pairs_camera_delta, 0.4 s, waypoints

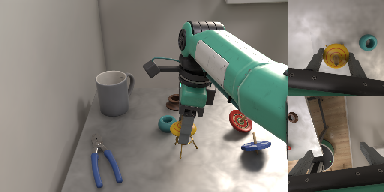R 175 -325 1077, 6 86 51, 7 -51 86, 110. L 86 72 848, -12 85 52, 7 -51 86, 55. Camera 555, -6 -86 -51

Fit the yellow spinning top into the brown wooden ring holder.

R: position x=+0 y=+0 z=+0 rotation rx=+0.1 ry=+0.0 rz=+0.1 | L: position x=-6 y=-57 z=+40 rotation rx=-0.1 ry=+0.4 rz=-0.5 grip=-6
